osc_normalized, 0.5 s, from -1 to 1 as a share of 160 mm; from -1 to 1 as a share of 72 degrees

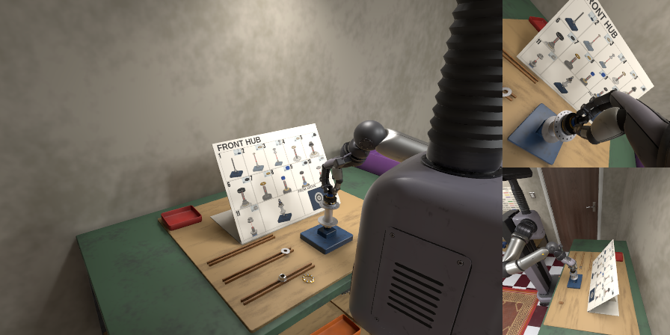R 395 -358 170, -1 0 -100, 96 -29 -1, 10, tips 11 28 104, 21 51 105, 5 49 104, -8 34 49. Base. Camera -15 343 549, 67 -65 -37, -70 -72 -1

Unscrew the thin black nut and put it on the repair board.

[0.001, 0.000, -0.002, 0.001, 0.001, 0.818, 1.00, 0.007, 0.006, 0.001, -0.007, -0.007, -0.001, 0.000, 0.000, 0.000, 0.000, 0.012, -0.011, 0.001, 0.001, 0.001]
